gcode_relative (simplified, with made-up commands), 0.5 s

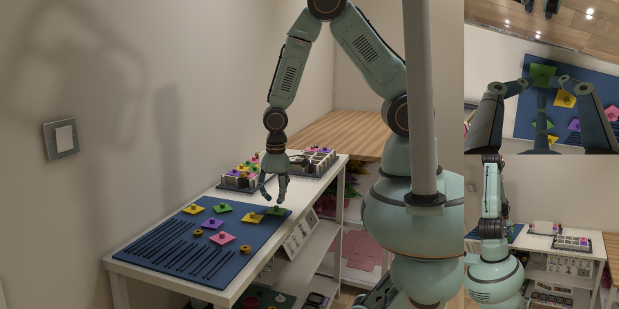R 323 104 67, 0 -1 -100, 27 96 -1, 30, tips 0 -23 147, 20 12 146, -20 11 147. Base. Camera -110 1157 537, 47 -84 -28, -88 -48 -4

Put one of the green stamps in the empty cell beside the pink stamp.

G91 G1 X-0.1 Y1.2 Z-6.9 A0.0 B0.0 C0.0 S29.8
